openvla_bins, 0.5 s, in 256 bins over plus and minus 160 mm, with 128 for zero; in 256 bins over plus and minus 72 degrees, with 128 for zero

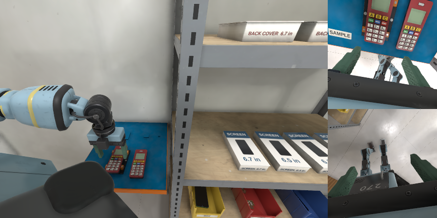R 223 180 66, 0 86 52, 78 33 -54, 110. L -197 177 510, 0 85 52, 100 2 -4, 85. Base. Head 39 32. Camera 546, 0 -85 -52

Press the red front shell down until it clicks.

done
